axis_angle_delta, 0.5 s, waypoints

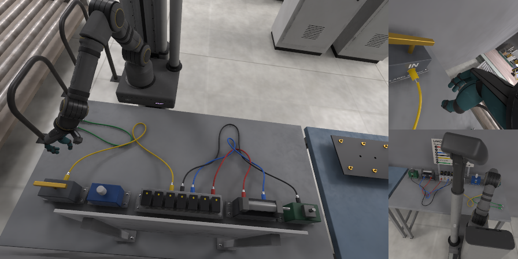R 512 -185 108, 7 2 -100, 32 -95 0, 29, tips 12 18 104, 20 60 105, 5 60 105. Base. Camera 805 241 825, -52 6 -85, -6 99 11

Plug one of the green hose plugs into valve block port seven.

position: -9.8 -4.4 0.3; rotation: -0.11 0.16 0.98 38.8; gripper: 3.0; thumb: 0.0 0.0 0.0; index: -0.1 0.0 0.0; middle: 0.0 0.0 0.0
base: 0.0 0.0 0.0
